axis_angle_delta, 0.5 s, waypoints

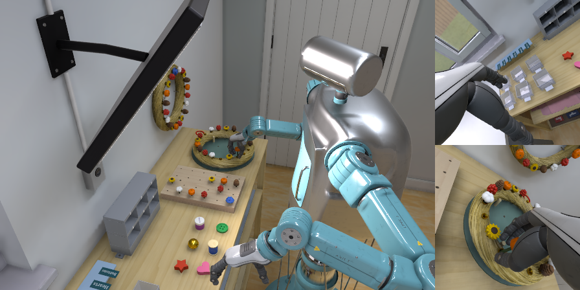R 352 -403 40, 1 0 -100, 72 -70 1, 25, tips 15 28 124, 24 67 125, 7 69 125. L 323 441 273, 0 0 -100, -100 0 0, 96, tips 15 12 123, 21 -106 124, 4 -106 125. Base. Camera 333 990 1026, 6 -83 -56, -100 -7 -1

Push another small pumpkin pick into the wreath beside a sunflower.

right position: -0.3 -0.4 0.6; gripper: 2.8; thumb: 0.1 -0.3 0.0; index: 0.0 0.1 0.0; middle: 0.0 0.1 0.0
left position: 0.0 0.0 0.0
base: 0.1 0.0 0.0
